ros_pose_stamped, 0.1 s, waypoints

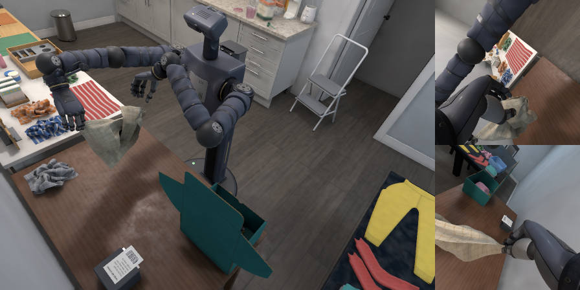R 667 -32 388, 9 1 -100, 0 100 1, 0, tips 15 44 125, 21 53 126, 5 49 127, -13 47 122, -28 49 110. L 385 -43 388, 37 1 -93, -4 100 0, 28, tips 15 -27 125, 21 -69 127, 3 -71 127, -14 -74 124, -31 -71 112. Base. Camera 868 768 1057, -55 -44 -71, -70 71 11
right_pose: {position: {x: 0.6667, y: -0.0318, z: 0.3875}, orientation: {x: 0.002, y: 0.999, z: 0.005, w: 0.043}}
right_gripper: {position: 0.0000}
right_thumb: {thumb_x: 0.0147, thumb_y: 0.0441, thumb_z: 0.1252}
right_index: {index_x: 0.0209, index_y: 0.0525, index_z: 0.1262}
right_middle: {middle_x: 0.0051, middle_y: 0.0493, middle_z: 0.1271}
right_ring: {ring_x: -0.0127, ring_y: 0.0474, ring_z: 0.1219}
right_little: {little_x: -0.0277, little_y: 0.0487, little_z: 0.1095}
left_pose: {position: {x: 0.3846, y: -0.0427, z: 0.3882}, orientation: {x: -0.018, y: 0.981, z: 0.002, w: 0.191}}
left_gripper: {position: 0.0279}
left_thumb: {thumb_x: 0.0149, thumb_y: -0.0270, thumb_z: 0.1253}
left_index: {index_x: 0.0208, index_y: -0.0689, index_z: 0.1273}
left_middle: {middle_x: 0.0033, middle_y: -0.0709, middle_z: 0.1268}
left_ring: {ring_x: -0.0140, ring_y: -0.0741, ring_z: 0.1239}
left_little: {little_x: -0.0305, little_y: -0.0715, little_z: 0.1122}
base: {forward: 0.0000, left: 0.0000, turn_left: 0.000}

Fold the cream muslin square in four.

right_pose: {position: {x: 0.6663, y: -0.0320, z: 0.3879}, orientation: {x: 0.004, y: 0.999, z: 0.004, w: 0.044}}
right_thumb: {thumb_x: 0.0176, thumb_y: 0.0701, thumb_z: 0.1141}
right_index: {index_x: 0.0198, index_y: 0.0348, index_z: 0.1194}
right_middle: {middle_x: 0.0047, middle_y: 0.0405, middle_z: 0.1223}
right_ring: {ring_x: -0.0127, ring_y: 0.0479, ring_z: 0.1218}
right_little: {little_x: -0.0272, little_y: 0.0495, little_z: 0.1094}
left_pose: {position: {x: 0.3843, y: -0.0427, z: 0.3882}, orientation: {x: -0.018, y: 0.982, z: 0.002, w: 0.189}}
left_gripper: {position: 0.0607}
left_thumb: {thumb_x: 0.0147, thumb_y: -0.0066, thumb_z: 0.1241}
left_index: {index_x: 0.0211, index_y: -0.0832, index_z: 0.1264}
left_middle: {middle_x: 0.0044, middle_y: -0.0847, middle_z: 0.1250}
left_ring: {ring_x: -0.0126, ring_y: -0.0842, ring_z: 0.1216}
left_little: {little_x: -0.0289, little_y: -0.0851, little_z: 0.1101}
